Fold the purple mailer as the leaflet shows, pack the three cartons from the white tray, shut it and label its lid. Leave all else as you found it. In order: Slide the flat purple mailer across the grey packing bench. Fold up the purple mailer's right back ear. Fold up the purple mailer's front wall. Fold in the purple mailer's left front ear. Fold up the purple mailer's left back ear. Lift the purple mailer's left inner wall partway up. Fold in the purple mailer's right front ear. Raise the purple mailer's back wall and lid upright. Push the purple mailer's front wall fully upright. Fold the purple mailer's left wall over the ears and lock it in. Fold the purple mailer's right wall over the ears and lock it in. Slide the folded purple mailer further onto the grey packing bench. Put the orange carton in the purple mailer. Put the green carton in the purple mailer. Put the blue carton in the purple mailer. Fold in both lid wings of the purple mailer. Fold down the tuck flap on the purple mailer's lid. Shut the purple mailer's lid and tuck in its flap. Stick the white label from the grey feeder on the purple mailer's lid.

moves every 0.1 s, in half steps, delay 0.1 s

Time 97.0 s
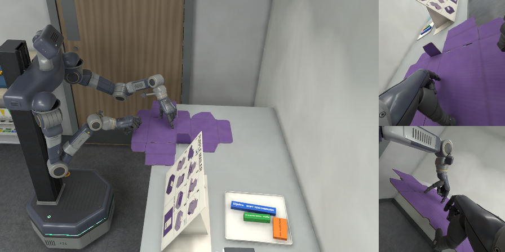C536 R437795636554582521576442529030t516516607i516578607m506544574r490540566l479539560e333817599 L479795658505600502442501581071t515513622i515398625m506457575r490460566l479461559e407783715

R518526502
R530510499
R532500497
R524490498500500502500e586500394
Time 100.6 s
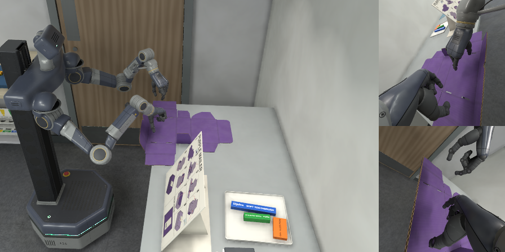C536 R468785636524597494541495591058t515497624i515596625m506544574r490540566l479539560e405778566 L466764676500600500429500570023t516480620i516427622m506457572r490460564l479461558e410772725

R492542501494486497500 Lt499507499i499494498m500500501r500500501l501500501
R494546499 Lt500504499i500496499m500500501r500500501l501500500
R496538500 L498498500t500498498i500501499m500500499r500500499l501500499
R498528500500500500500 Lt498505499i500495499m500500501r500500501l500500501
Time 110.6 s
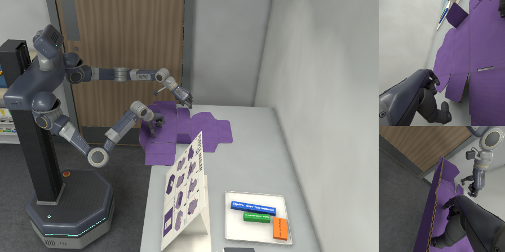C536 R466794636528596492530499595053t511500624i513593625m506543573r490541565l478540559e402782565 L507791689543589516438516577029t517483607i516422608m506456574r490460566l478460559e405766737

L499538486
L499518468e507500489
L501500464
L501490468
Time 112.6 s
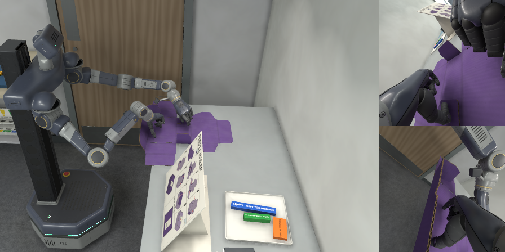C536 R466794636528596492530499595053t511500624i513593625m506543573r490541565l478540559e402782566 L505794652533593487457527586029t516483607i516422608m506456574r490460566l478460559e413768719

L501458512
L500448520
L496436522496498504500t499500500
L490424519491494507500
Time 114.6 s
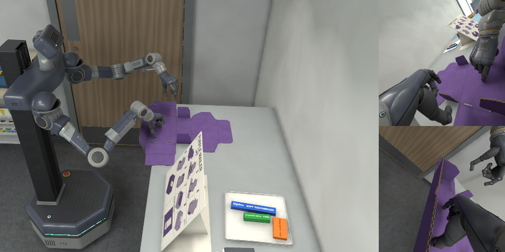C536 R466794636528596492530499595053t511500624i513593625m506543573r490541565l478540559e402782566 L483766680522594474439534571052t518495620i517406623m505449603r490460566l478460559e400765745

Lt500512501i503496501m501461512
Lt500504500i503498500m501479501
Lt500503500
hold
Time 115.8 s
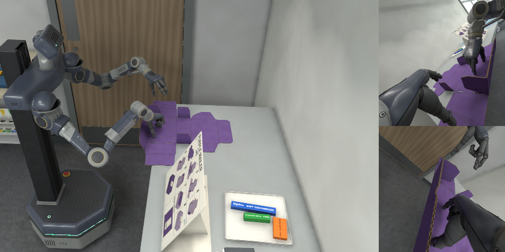C536 R466794636528596492530499595053t511500624i513593625m506543573r490541565l478540559e402782565 L464772695540584464442554561096t515512623i524394624m506394625r490460566l478460559e376786751

L422528557484492482500
L429542554484492482500
L439562547484494482500
L452580538486494481500
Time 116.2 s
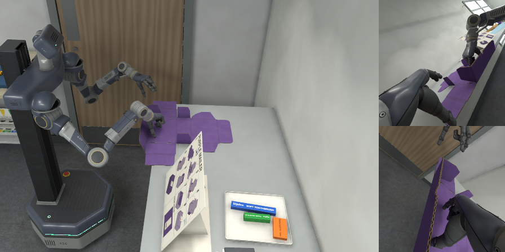C536 R466794636528596492530499595053t511500624i513593625m506543573r490541565l478540559e402782566 L449779708555572458447569549096t515512623i524394624m506394625r490460566l478460559e352805739

L463592529486492481500
L470588521485494485500
L476578518489496487500e499518403
L485570513493498491500e506508434
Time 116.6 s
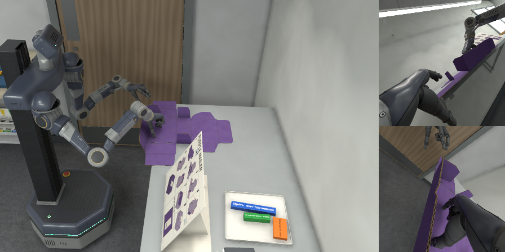C536 R466794636528596492530499595053t511500624i513593625m506543573r490541565l478540559e402782566 L441797714567558454455581537096t515512623i524394624m506394625r490460566l478460559e342817710

L496568504
L504560500
L508548499
L520532498
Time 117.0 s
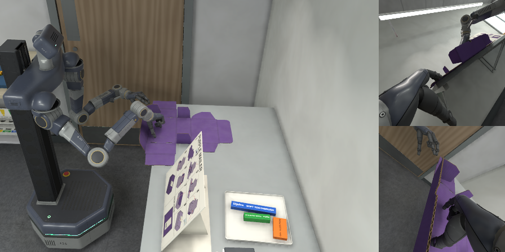C536 R466794636528596492530499595053t511500624i513593625m506543573r490541565l478540559e402782566 L440811715569555453457583535096t515512623i524394624m506394625r490460566l478460559e342818701

L536514499
L544502500
L548496500
L536482499502500500500
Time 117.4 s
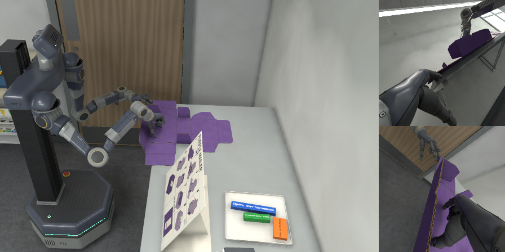C536 R466794636528596492530499595053t511500624i513593625m506543573r490541565l478540559e402782566 L450813715568556452457583535096t515512623i524394624m507394625r490460566l478460559e344817709

L516462499504500502500
L502438496508504505500
L501420492513506507500e507488553
L500410482515508507500m499499500
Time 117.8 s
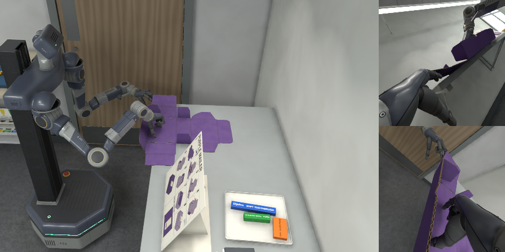C536 R466794636528596492530499595053t511500624i513593625m506543573r490541565l478540559e402782566 L452803715565560453456580540096t515512623i524394624m507394625r490460566l478460559e346816715

L501406468517510508500
L503412450516512505500
L504424436512510503500
L503440424508508501500e527480535
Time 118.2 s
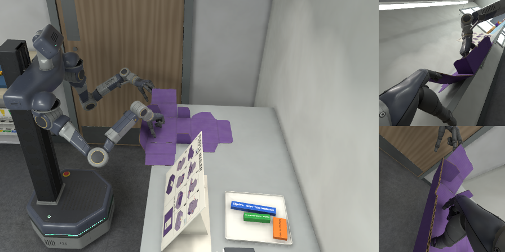C536 R466794636528596492530499595053t511500624i513593625m506543573r490541565l478540559e402782566 L452784707559568457455572553096t515512623i523395625m506393625r490460566l478460559e350811729

L502454416e522488518
L500470416m501500500e518498500
L501484420i501498499e515504489
L501494442e509504489
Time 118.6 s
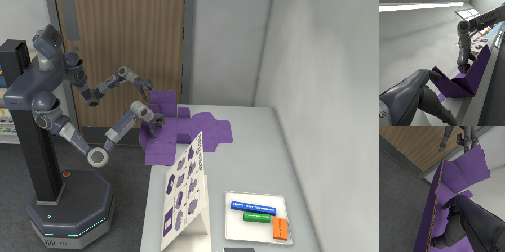C536 R466794636528596492530499595053t511500624i513593625m506543573r490541565l478540559e402782566 L453775689557570457456570556096t515512623i523395625m506393625r490460566l478460559e356808734

Le503504494
L493502515
L481502548
L464500559
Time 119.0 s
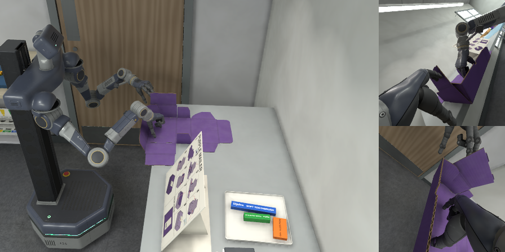C536 R466794636528596492530499595053t511500624i513593625m506543573r490541565l478540559e402782566 L451775687558569457457571556096t515512623i524394624m507393625r490460566l478460559e357809733

L447494551
L455492532i501501500
L481496512i500501500
Li500500501
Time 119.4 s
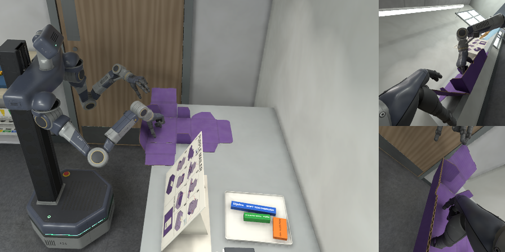C536 R466794636528596492530499595053t511500624i513593625m506543573r490541565l478540559e402782566 L442774697558569457457571556096t515512623i524394624m507393625r490460566l478460559e350811730

hold
hold
hold
R497490494501508506500 L509476473512504505500e529468553
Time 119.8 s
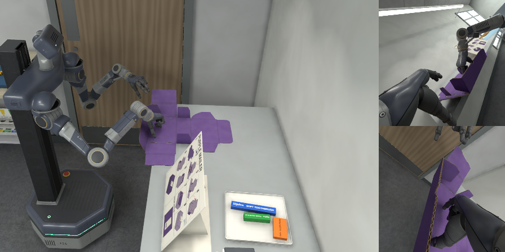C536 R466794636528596492530499595053t511500624i513593625m506543573r490541565l478540559e402782566 L442774697558569457457571556096t515512623i524394624m507393625r490460566l478460559e350811731

R491456491503518508500 L517450447523510510500
R488422495507522507500t501498500i500502500m500500501r500500501l501500501e522460498 L520436436527512513500
R486408495507524507500 L518436431527512511500
R487406493505526507500i500501500 L527454426527512511500
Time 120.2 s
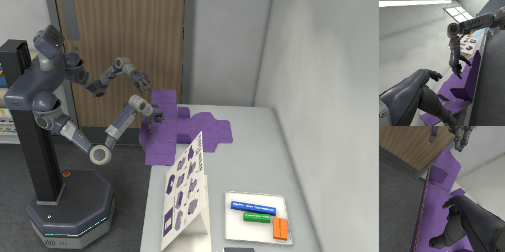C536 R465783635521597492542498591058t515497624i515596625m506543574r490541565l479539559e405778565 L446764686549580466456556570096t515512623i524394624m507393625r490460566l478460559e364797747

R485414487505526507500t500505500i500495500 L537476421527512511500
R479442462505526507500t500509498i500488493 L546496420529512511500
R472472435505526507500t501510494i500491495 L550506418529512511500e597414469
R469490419507524507500t501511500i501491501m500500499r500500499l500500499 L550512416529512513500e591420454
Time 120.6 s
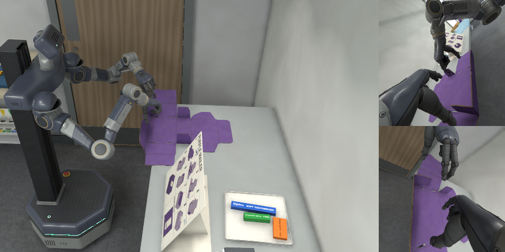C536 R461768629515599492560497580047t515504624i515587622m506543574r490541566l479539560e409769564 L455760670538590480459535584096t515512623i524394624m507393625r490460566l478460559e389775750

R470498415507524507500t500500499i500500498m500500501r500499500l500499500 L548518420529512511500e582432439
R470502417505524509500t499500496i500500496 L538536435525510508500e560456441
R467500421503524508500t500509496i501493498m500500499r500500499l500500499 L527558452522508506500
R456504432505524507500t500501496i500501498m500500499r500500501l500501500e458512454 L515580471520506506500
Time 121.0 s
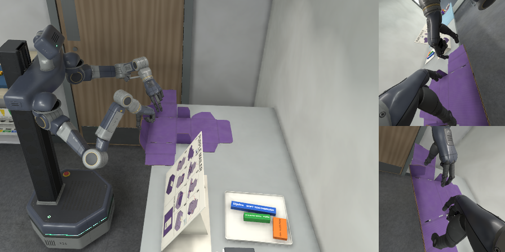C536 R454767611508600495574497567041t515508620i515584619m506543575r490540566l479539559e401773555 L465767654529596497465513593096t515512623i524394624m507393625r490460566l478460559e407760738

R441508444505526507500r500500501e449504441 L507592485516504503500
R427514463505526509500m500500501r500500501l500500501e444494436 L501588492512504501500
R420522478505524509500e439490440 L499576494508504501500
R433540490503520506500e443514463 L498560498504502500500
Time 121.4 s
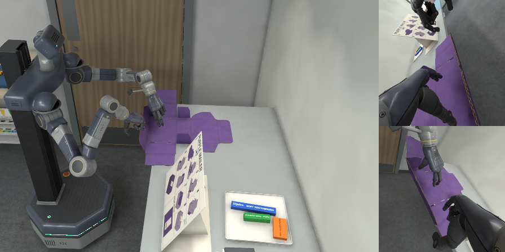C536 R440770600503600499586498551040t515509617i515585618m506543574r490540566l479539560e390774542 L466786651526596508468501595096t515512623i524394624m507393625r490460566l478460559e409764733

R454556496502518504500e453540490 L498546500
R478562500502514502500e459548504 L500536502
R502556502500512502500 L500526502
R542534504500514500500 L498522502
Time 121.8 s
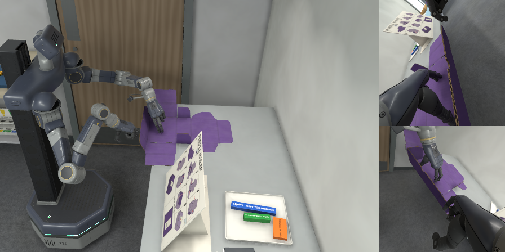C536 R431782599500600500592500540040t516509617i515585618m506543574r490540566l479539560e379781538 L466795650527596507468502595096t515512623i524393624m507393625r490460566l478460559e407769733

R578512503500516500500
R581500512498522500500 Li501502501m500501500
R566494522498530500500
R551492537500532500500
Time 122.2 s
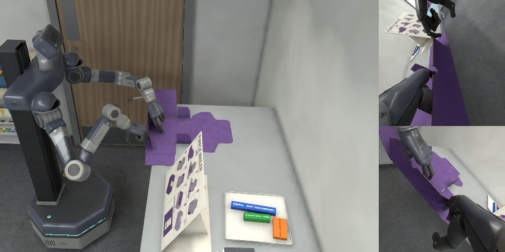C536 R447784602500600500598500522040t516509617i515584618m506543574r490540566l479539560e388779543 L466795650527596506469503595096t514513622i523394624m506394625r490460566l478460559e406770733

R540494548500530500500i500502500e559470538
R527496555500526498500e552474541 Lt502498500
R513498555500520498500t500502496i500499496e542484540 Lt502498501i502502501
R506504539500510500500t499503500i500497500 Lt503498501
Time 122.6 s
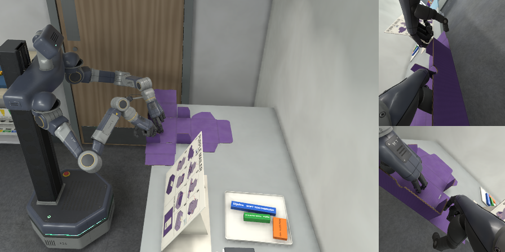C536 R454783612500600500600500504040t516509617i515585618m506543574r490540566l479539560e397775550 L466795650527596506469503595096t514513622i523394624m506394625r490460566l478460559e406770733

R502508520t500509499i501491499m500500497r500500498l500500498 Lt503498501
R501508512t501516497i502484497r500500497l501500497 Lt503498500
R501508512t501517496i502483495m500500497r500500497 Lt503499500i503502501
R501508514t501516495i502485494m500500497r500500497l501501497 Lt502501499
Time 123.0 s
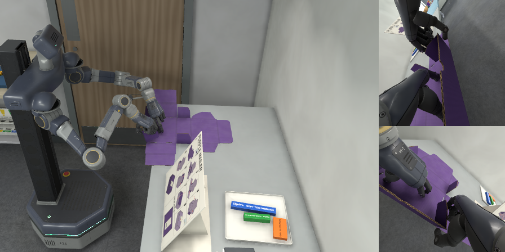C536 R454785616500600500600500501022t516521614i516572614m506543572r490540564l479539557e401774554 L466795650527596506469503595096t515513622i523394624m506394625r490460566l478460559e406770733

R501506514t502514496i502489496m500500497r500500497 Lt502503499
R501504512t502505499i501498500m500500497r500500497l500500498 Lt502503499m501500501
R501500512t502503498i500500498l500500499 Lt502504499
R501500512t499500500i500502500m500499500r500500501
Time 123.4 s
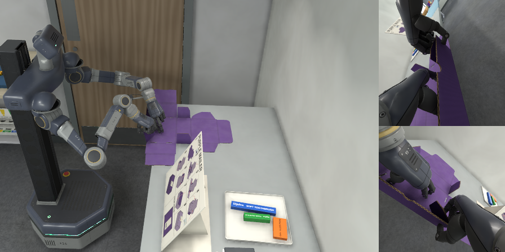C536 R454786619500600500600500501009t515529612i518562611m506544569r490540561l479540555e402775556 L467795650528596506469503595096t515514621i523395624m506394626r490460566l478460559e406770733

R499500512t500504493i500494501m500500502l500500501
R497500512t501504494i500495502m500500502 Lt502502499m500499500
R495498510t503506493i501493501
R495498508t502504496i500498500 Lt502501500
